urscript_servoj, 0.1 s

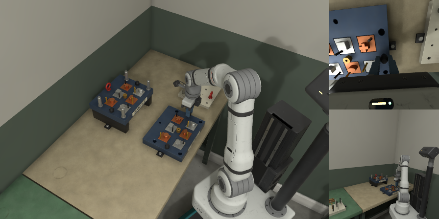R joints 108 13 119 0 48 -40, -68 -405 68, 0 0 -100, -93 -38 0, 21. Torso joints 422. Base. Camera 651 253 1142, -44 -51 -74, -79 61 4
servoj([1.8772, 0.2256, 2.0852, 0.0004, 0.8325, -0.6939])
rq_move(207)
set_torso([0.422])
set_base([0.000, 0.000, 0.0000])

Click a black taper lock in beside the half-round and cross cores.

servoj([1.8747, 0.2376, 2.0924, 0.0000, 0.8132, -0.6911])
rq_move(255)
set_base([0.000, 0.000, 0.0003])
